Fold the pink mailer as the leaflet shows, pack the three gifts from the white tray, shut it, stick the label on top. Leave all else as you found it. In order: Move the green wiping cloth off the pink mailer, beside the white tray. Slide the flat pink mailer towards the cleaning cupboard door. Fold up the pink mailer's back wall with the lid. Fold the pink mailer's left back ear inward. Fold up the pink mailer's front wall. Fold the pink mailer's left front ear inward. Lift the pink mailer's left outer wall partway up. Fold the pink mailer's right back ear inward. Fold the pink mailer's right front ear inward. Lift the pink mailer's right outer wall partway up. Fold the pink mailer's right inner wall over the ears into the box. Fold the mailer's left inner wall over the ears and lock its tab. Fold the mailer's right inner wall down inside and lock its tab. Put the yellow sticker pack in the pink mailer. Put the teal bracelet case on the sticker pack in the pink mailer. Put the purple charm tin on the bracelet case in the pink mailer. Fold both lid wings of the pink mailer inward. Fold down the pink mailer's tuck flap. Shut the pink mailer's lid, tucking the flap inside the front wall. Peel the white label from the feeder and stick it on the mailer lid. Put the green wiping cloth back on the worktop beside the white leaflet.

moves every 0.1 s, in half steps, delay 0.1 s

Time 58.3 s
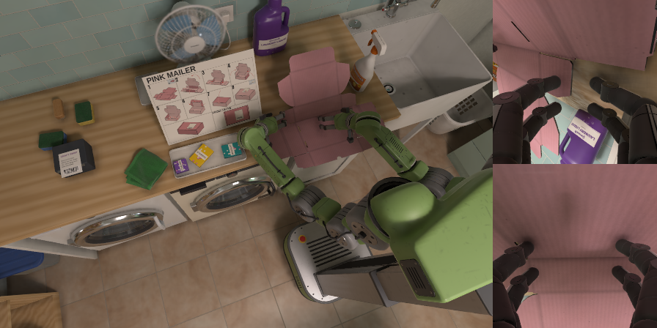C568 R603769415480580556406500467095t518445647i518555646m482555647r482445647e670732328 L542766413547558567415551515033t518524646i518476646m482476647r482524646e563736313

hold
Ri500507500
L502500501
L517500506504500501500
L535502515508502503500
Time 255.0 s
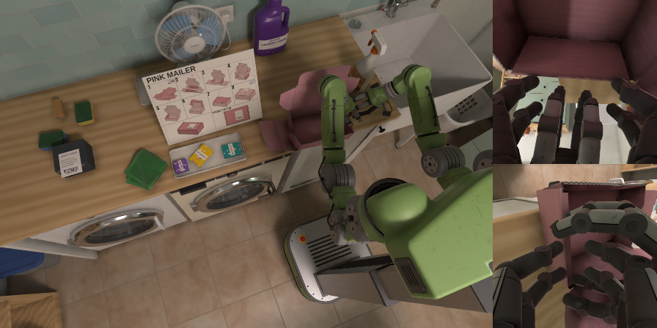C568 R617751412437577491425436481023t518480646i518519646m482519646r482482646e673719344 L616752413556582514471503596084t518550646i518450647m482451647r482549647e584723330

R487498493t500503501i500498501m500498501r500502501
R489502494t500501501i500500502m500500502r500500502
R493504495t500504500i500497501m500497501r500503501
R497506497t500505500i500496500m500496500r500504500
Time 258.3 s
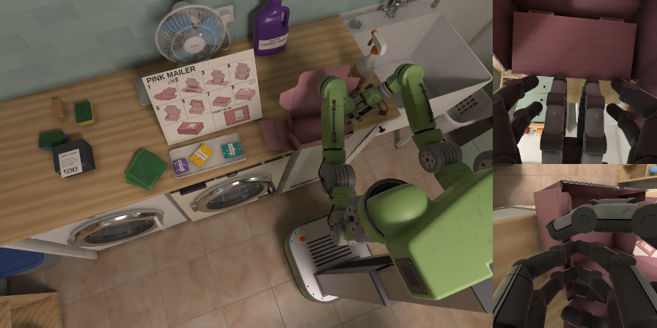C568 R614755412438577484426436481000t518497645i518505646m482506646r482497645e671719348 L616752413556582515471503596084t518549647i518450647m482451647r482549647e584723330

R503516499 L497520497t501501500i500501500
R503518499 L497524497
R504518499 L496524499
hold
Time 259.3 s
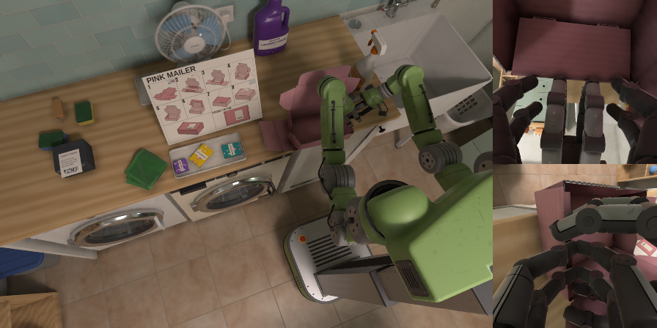C568 R614756412437576484426435481000t518498644i518507647m482507647r482499645e672719349 L616752413556581515470503595084t518550647i518450646m482451647r482549647e583723330

R499508497 L489474494502500501500i500505500m500509500
L470466487497494503500i500504500m500504500r500496500
L447470477489484507500t500497500i500505500m500504500r500495500
L434476470487478508500t500493500i500510500m500505500r500490500
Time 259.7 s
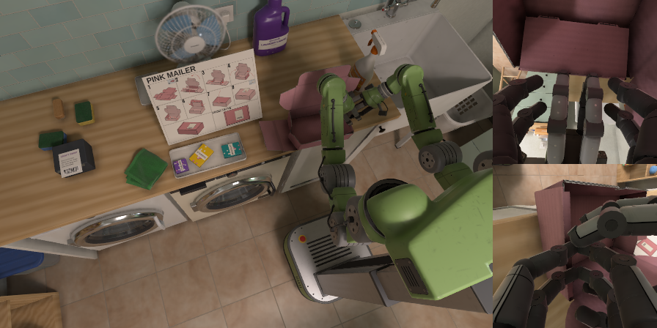C568 R614755412437576484426435481000t518498644i518506647m482507647r482499645e672719348 L613748411555583515469504595074t518545647i518455647m482457647r482546647e583721329

L428478468484474509500t500491500i500505500r500490500
L435482473482472509500t500496500i500505500m500505500r500495500
L450490480481472510500t500495500i500504500m500505500r500496500
L460496486483470511500i500506499m500505499r500495499
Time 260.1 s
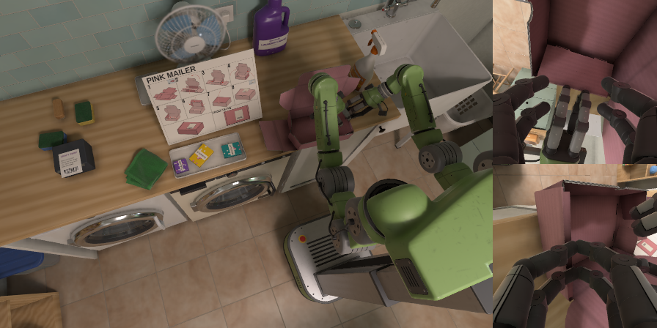C568 R614755412437576484426435481000t518498644i518506647m482507647r482499645e672719348 L598744405547587515451512586060t518538647i518462647m482461647r482537647e580717325

L465498490483470511500t500493499i500511498m500510498r500489498
L469500491485470512500t500498500i500502500m500503500r500498500
L468498493485470512500t500501500i500497500m500499500r500503500
L469500491486470510500i500495501r500505501
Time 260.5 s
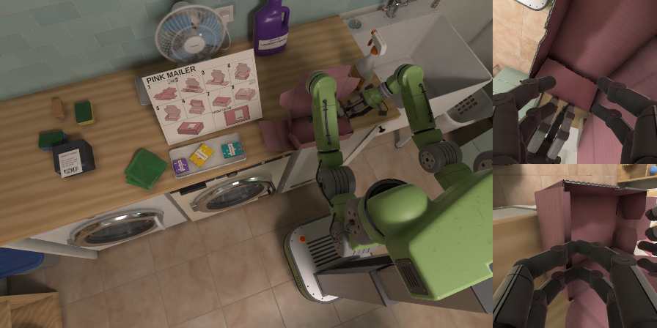C568 R614755412437576484426435481000t518498644i518506647m482507647r482499645e672719348 L590743403536592513431517571046t518532646i518471646m482469646r482529646e579713324

L467500491488468511500
L467500491490468511500
L467500491490468511500
L467500491492468512500
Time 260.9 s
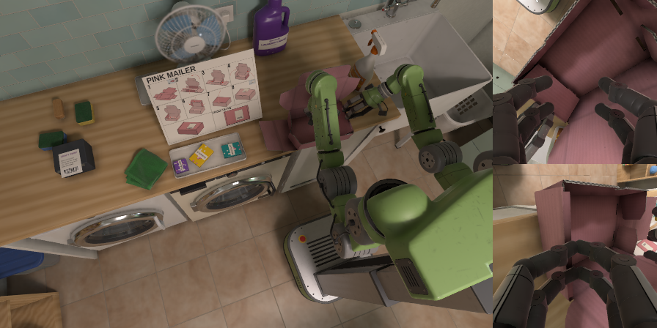C568 R614755412437576484426435481000t518498644i518506647m482507647r482499645e672719348 L583744401526596512415517551053t518535646i518466647m482466646r482534647e579710323

L468498493492468512500
L469500491492468512500
L469500491493468513500
L467506492494468511500
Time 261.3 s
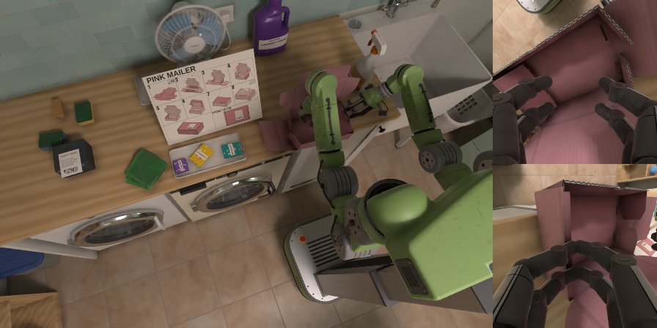C568 R614755412437576484426435481000t518498644i518506647m482507647r482499645e672719348 L575744399515598510405511527053t518535646i518466647m482466646r482534647e579709322

L466514494496468511500
L463522496495468513500
L463526497495468513500
L463528497498468512500
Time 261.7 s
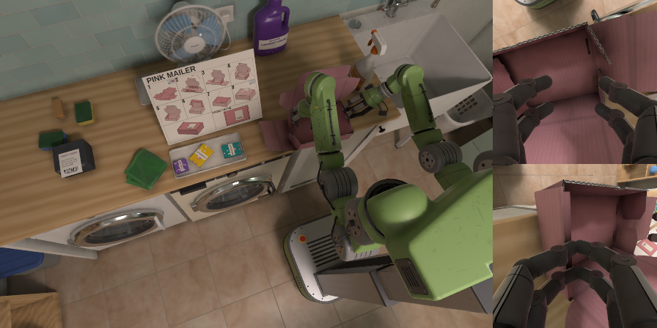C568 R614755412437576484426435481000t518498644i518506647m482507647r482499645e672719348 L567747398503600509400503503053t518535646i518466647m482466646r482534647e579709321

L463528497500470511500
L469522498500474511500
L477516498499480508500
L487508500501490504500
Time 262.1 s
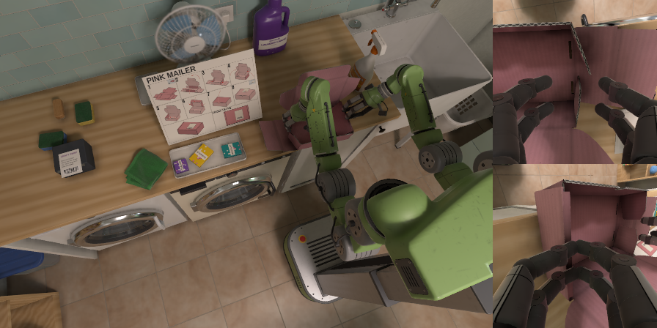C568 R614755412438576484426436481000t518498644i518506647m482507647r482499645e672719348 L559752398494600507402495480053t518535646i518466647m482466646r482534647e578713321

L494504498501496503500
hold
hold
hold
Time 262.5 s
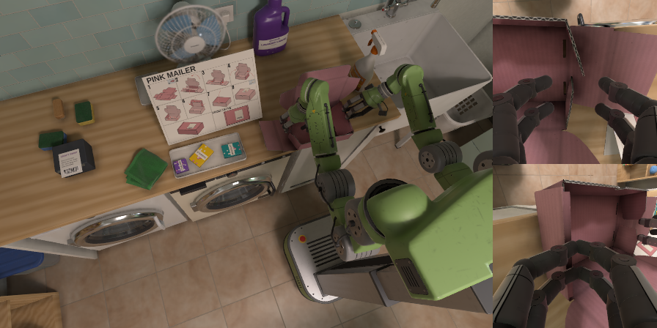C568 R614755412437576484426435481000t518498644i518506647m482507647r482499645e672719348 L557753397491599507403493475053t518535646i518466647m482466646r482534647e578713321

hold
L500500500
hold
L500502500
hold
L500500500
hold
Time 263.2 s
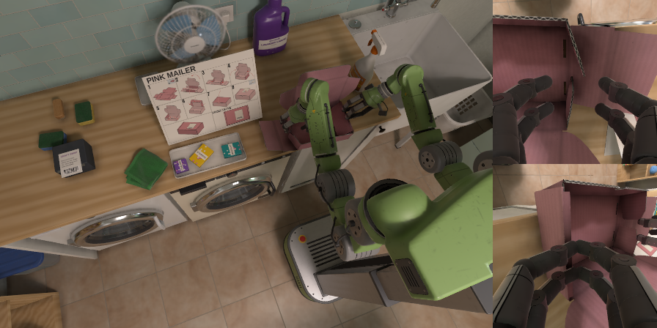C568 R614755412437576484426435481000t518498644i518506647m482507647r482499645e672719348 L557754398491599507403493475053t518535646i518466647m482466646r482534647e578714321

L500502500t500497500i500503500m500503500r500497500
L500516500i500505499m500505499r500495499
L500528500t500493499i500511498m500510499r500489498
L499536497t500498500i500502500m500502500r500498500
L501538498t500501500i500498501m500498501r500502501
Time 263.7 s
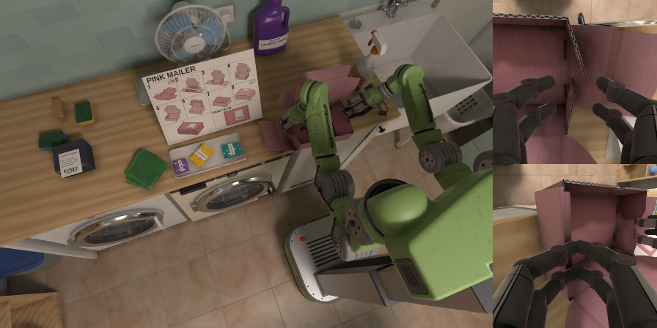C568 R614755412437576484426435481000t518498644i518506647m482507647r482499645e672719348 L558757398491599507403493475044t518531646i518471646m482471646r482529646e578715321

L501534498t500502501
L501526498t500497500i500503500m500503500r500497500
L501516498t500495500i500505500m500505500r500495500
Lt500495500r500495500e500520506
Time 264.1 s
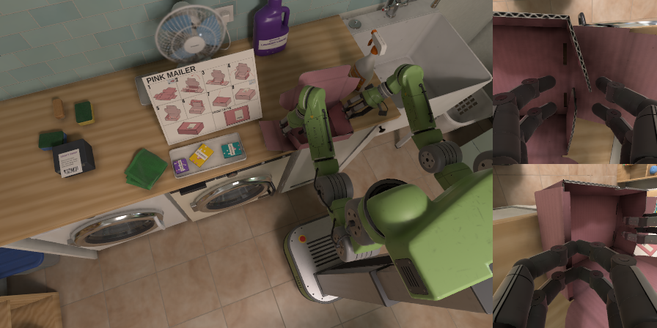C568 R614755412438576484426436481000t518498644i518506647m482507647r482499645e672719348 L558764398491599507403493475044t518531647i518470647m482470646r482530647e579719320

L502500501t500495500i500505500m500505500r500495500
L504498501t500495500i500505500m500505500r500495500
Lt500495500i500505500r500495500
Lt500495500i500505500m500504500r500495500
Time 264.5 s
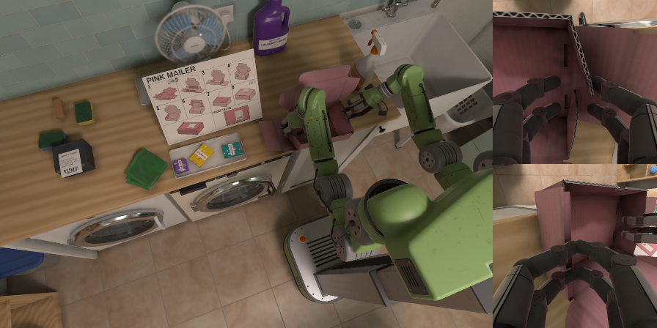C568 R614755412438576484426436481000t518498644i518506647m482507647r482499645e672719348 L558765398491599507403493475031t518524647i518477646m482476646r482523647e579720320

L502500501t500495500i500505500m500504500r500495500
Lt500495500i500505500m500504500r500495500
L503500499t500495500i500505500m500504500r500495500
L504500499t500495500i500505500m500504500r500495500
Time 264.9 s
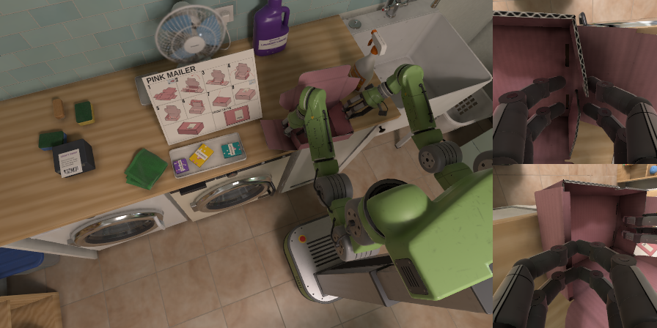C568 R614755412438576484426436481000t518498644i518506647m482507647r482499645e672719348 L558765398491599507403493475020t518518647i518482647m482481646r482518647e579720320

Lt500495500i500505500m500504500r500495500
L502500501t500495500i500505500m500504500r500495500
L502500501t500495500i500505500m500504500r500495500
L503500499t500494500i500505500m500504500r500495500
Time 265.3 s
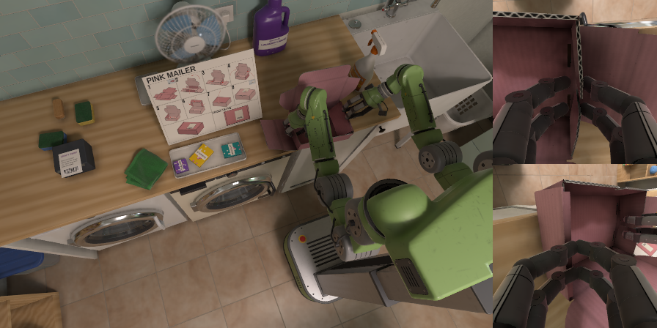C568 R614755412437576484426435481000t518498644i518506647m482507647r482499645e672719348 L559765398491599507403493475008t518512647i518488647m482486646r482512647e579720320

L503500499t500494500i500505500m500505500r500494500
L504500501t500497500i500505500m500505500r500495500
Lt500500499i500500499m500505500
Lt500496498i500504498m500503499r500496498
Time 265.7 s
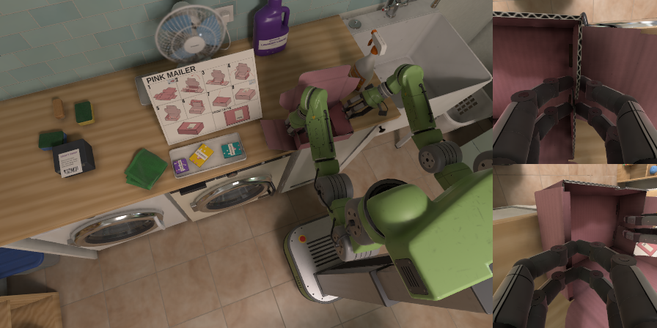C568 R614755412438576484426436481000t518498644i518506647m482507647r482499645e672719348 L560765398491599507403493475000t518508648i518492647m482490647r482507647e579720320

Lt500491496i500509495m500507496r500491495
Lt500487494i500515493m500512493r500485492
L501500498i500517492m500514493r500484492
Lr500485493
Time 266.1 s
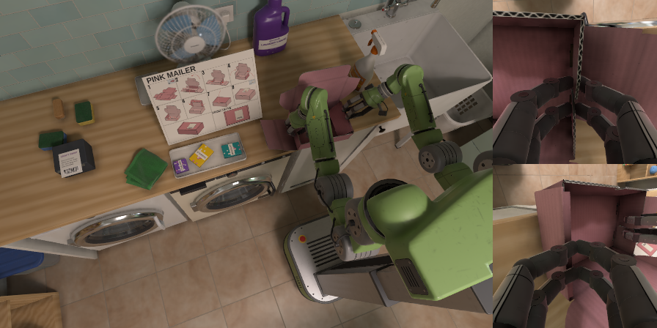C568 R614755412438576484426436481000t518498644i518506647m482507647r482499645e672719348 L560765398491599507403493475000t518506646i518492646m482491646r482505646e579720320

Lt500489495i500516493
Lr500486493e500508506
hold
hold
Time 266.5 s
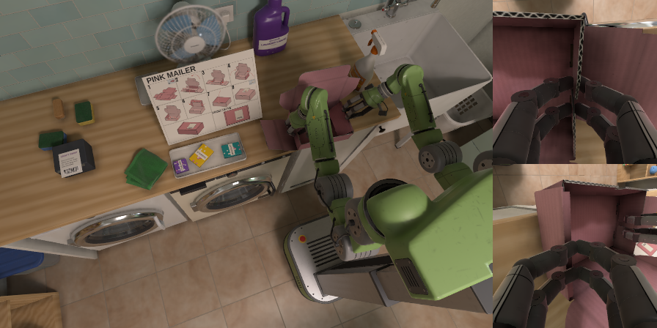C568 R614755412438576484426436481000t518498644i518506647m482507647r482499645e672719348 L560765398491599507403493475000t518506647i518493646m482491646r482505646e579721320

R499504497t500523485i500460471m500460471r500535474
R497500497t500518489i500466478m500466478r500529480 L500500500
Rt500515492i500470483m500471483r500525485 L502504501
Rt500513493i500474485m500474485r500522487 L503508499
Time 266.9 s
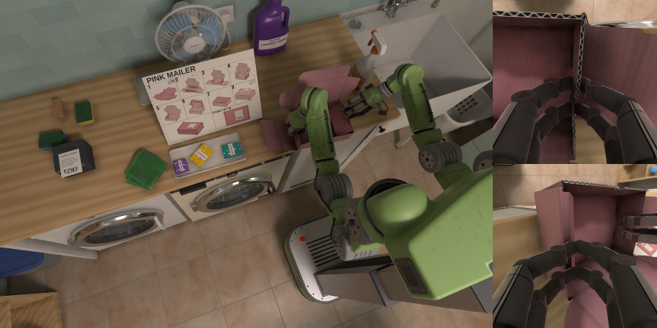C568 R614755412438577484426436481000t518497645i518506647m482507647r482498645e671719349 L560765398491599507403493475000t518506647i518493646m482491646r482505646e579721320

Rt500512494i500476487m500476487r500520489 L501512498
Rt500511495i500478489m500478489r500518490 L501516498
Rt500510495i500479489m500479490r500517491 L501520496
Ri500480490m500480490 L501522496
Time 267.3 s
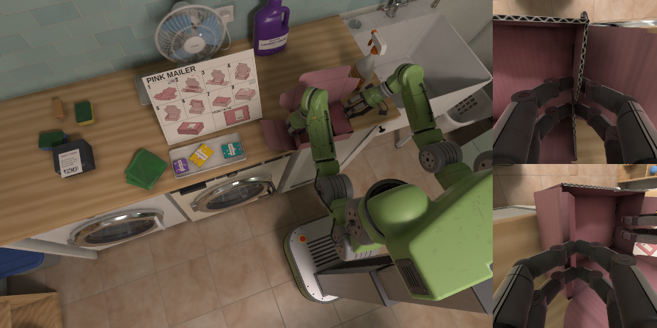C568 R614755412438577484426436481000t518496645i518506647m482507647r482497646e671719349 L560766399491599508403493475000t518506647i518493646m482492645r482505646e579721320

Rt500509496m500481491r500516492 L499526496
Ri500481491r500515492 L499528496
Rt500508496m500482491 L499526496
Ri500482491
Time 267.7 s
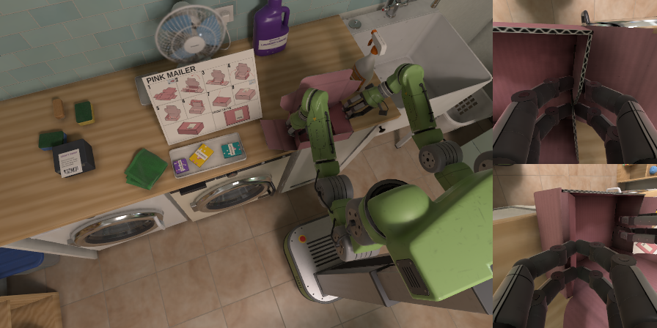C568 R614755412438576484426436481000t518496645i518507647m482508647r482497646e671719349 L561767399491599508403493475000t517506647i518493646m482492645r482505646e580722320

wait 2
R499510497t500515492i500472484m500472484r500524486
R499516497t500524484i500460471m500460471r500536473
R499520497t500526482i500458467m500458467r500538469
R499522497i500457467r500537470
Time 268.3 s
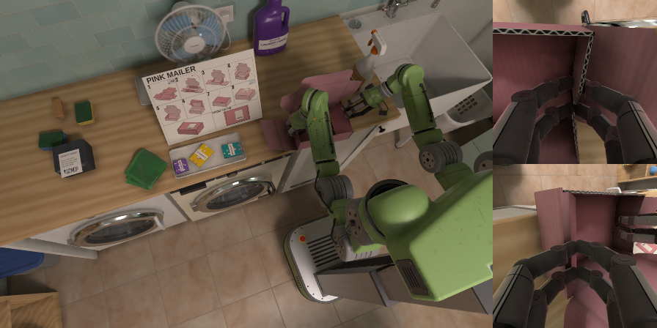C568 R614755412437576484426435481000t518498644i518507647m482508647r482498645e671719349 L561767399491599508403493475000t517506647i518493646m482492645r482505646e580722320

R499524496t500524484
R499526496r500535473
R499526496m500456467
Rt500521486
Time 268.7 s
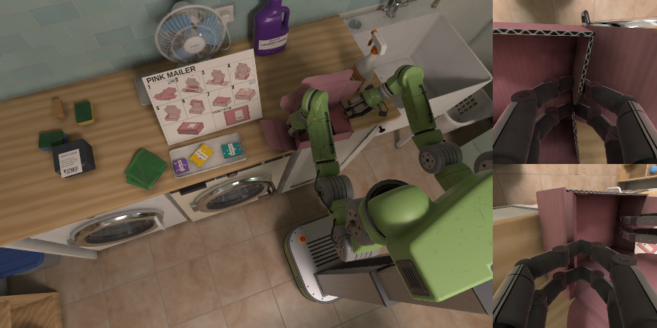C568 R615756412437576484426435481000t518501642i518508648m482509647r482501643e672719348 L561767399491599509403493475000t517506647i518493646m482492645r482505646e580722320

Ri500455466
hold
R498520495
R493514495500500489500
R491506495502500482500
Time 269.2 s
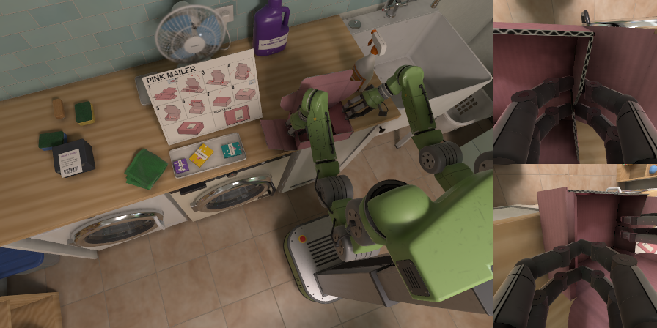C568 R615756412438577484426436481000t518502642i518509648m482510648r482502643e672719349 L561767399491599508403493475000t517506647i518493646m482492645r482505646e580722320

R489502494505500474500
R487502493506500470500t501521486
R487500493507500468500
R489500496509500467500
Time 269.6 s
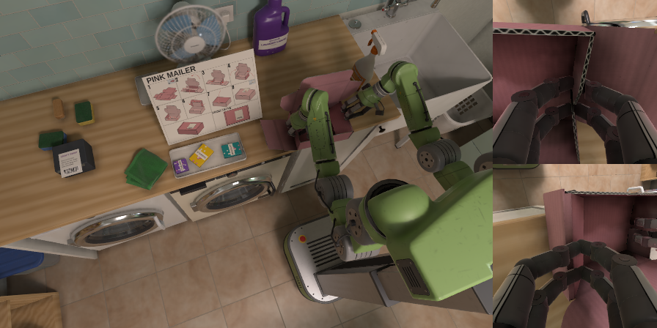C568 R614756412453587487415451479000t518500643i518508648m482509648r482502643e669717349 L561767399491599508403493475000t517506647i518493646m482492645r482505646e580722320

R491500497509500467500t500522485
R492500497509500469500
R494500498505500480500
hold
